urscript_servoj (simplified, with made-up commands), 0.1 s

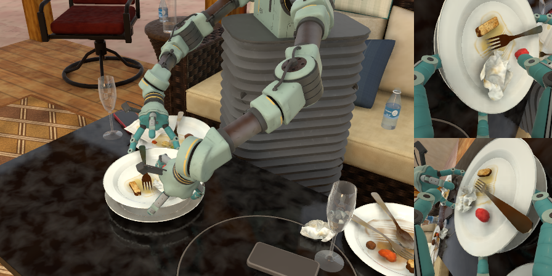R joints 58 -10 -87 53 113 -26 133, 506 322 90, 10 89 -44, -5 -44 -90, 134, tips 0 -75 146, 64 37 146, -66 38 146. L joints 58 66 -78 50 -71 86 -128, 484 502 79, 21 -61 -76, 25 -72 65, 115, tips 0 65 147, 57 -33 146, -57 -33 147. Torso joints 243. Camera 549 1342 724, -16 -85 -51, -98 18 1
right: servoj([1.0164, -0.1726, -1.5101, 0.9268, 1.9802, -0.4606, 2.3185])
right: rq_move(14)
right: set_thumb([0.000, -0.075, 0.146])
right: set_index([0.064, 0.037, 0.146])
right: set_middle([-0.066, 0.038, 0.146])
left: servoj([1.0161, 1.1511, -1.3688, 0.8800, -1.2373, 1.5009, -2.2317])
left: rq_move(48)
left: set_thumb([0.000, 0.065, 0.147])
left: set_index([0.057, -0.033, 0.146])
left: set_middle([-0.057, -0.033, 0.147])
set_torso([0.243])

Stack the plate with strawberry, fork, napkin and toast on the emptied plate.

right: servoj([0.9796, -0.1912, -1.4702, 0.8761, 2.0020, -0.4898, 2.2446])
right: rq_move(41)
right: set_thumb([0.000, -0.075, 0.147])
right: set_index([0.062, 0.034, 0.147])
right: set_middle([-0.064, 0.036, 0.147])
left: servoj([0.9977, 1.1283, -1.3659, 0.8410, -1.2286, 1.4977, -2.2628])
left: rq_move(54)
left: set_index([0.055, -0.028, 0.147])
left: set_middle([-0.056, -0.031, 0.146])
